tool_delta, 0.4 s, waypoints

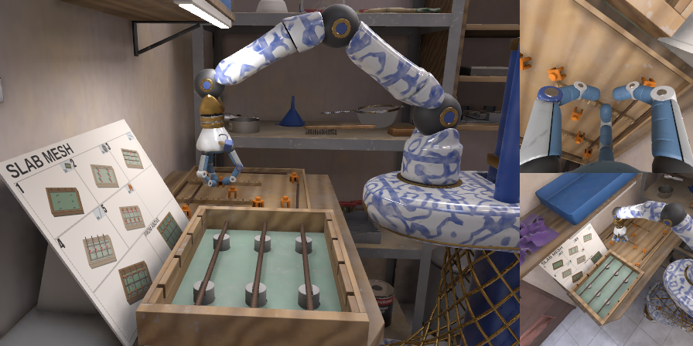R -104 304 1002, 7 100 0, -100 7 5, 21, tips 0 -18 133, 16 9 133, -16 9 133. Base. Camera 390, 0 26 97, 100 -1 0

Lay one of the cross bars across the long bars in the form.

R366587514492499500501t500500500i500500500m500500500 B500500500
